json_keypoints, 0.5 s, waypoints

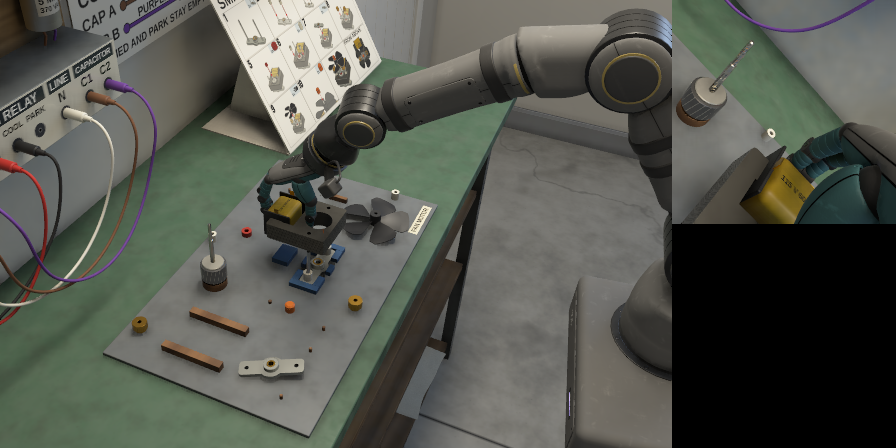R 599 -30 948, -3 -1 -100, 98 -18 -2, 49, tips 12 8 105, 17 69 105, 4 70 105. Base. Camera 339 749 1608, 18 -75 -63, -96 -26 3
{"arm": {"points": [601.7, -28.8, 1068.1, 564.8, -23.5, 949.0, 632.4, -35.7, 947.3], "thumb": [11.9, 8.4, 104.7], "index": [17.3, 69.4, 105.3], "middle": [3.7, 70.0, 105.4]}, "base": [0.0, 0.0, 0.000]}

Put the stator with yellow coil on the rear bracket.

{"arm": {"points": [601.3, -28.9, 1057.6, 571.2, -24.9, 938.4, 624.3, -34.5, 936.9], "thumb": [15.9, 43.4, 95.7], "index": [16.6, 47.4, 101.1], "middle": [3.4, 57.1, 102.8]}, "base": [0.1, 0.1, 0.000]}
